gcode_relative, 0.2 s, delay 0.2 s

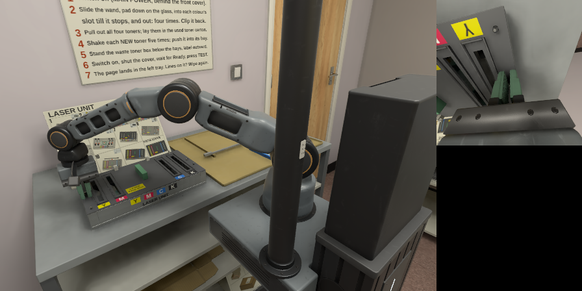R 453 461 74, 0 0 -100, 2 100 0, 8. Base. Camera -308 491 495, 75 -52 -40, -59 -81 -4

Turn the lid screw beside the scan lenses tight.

G91 G1 X1.8 Y5.2 Z-0.1 A-0.2 B0.1 C-23.7 S0.5
